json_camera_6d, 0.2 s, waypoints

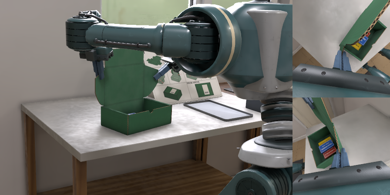R 41 -86 1649, -74 65 -14, -36 -22 91, 2. L -167 -79 1454, 9 87 49, 92 11 -37, 2. Base. Camera 465, 3 -97 -23
{"right": {"position": [0.041, -0.086, 1.649], "rotation": [-0.561, -0.725, -0.399, -0.364, -0.217, 0.906], "gripper": 0.002}, "left": {"position": [-0.167, -0.079, 1.454], "rotation": [0.375, -0.488, 0.788, 0.923, 0.114, -0.368], "gripper": 0.002}, "base": [0.000, 0.000, 0.000]}

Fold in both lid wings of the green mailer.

{"right": {"position": [0.043, -0.084, 1.644], "rotation": [-0.586, -0.744, -0.321, -0.231, -0.227, 0.946], "gripper": 0.001}, "left": {"position": [-0.163, -0.078, 1.452], "rotation": [0.254, -0.503, 0.826, 0.966, 0.090, -0.242], "gripper": 0.000}, "base": [0.000, 0.000, 0.000]}
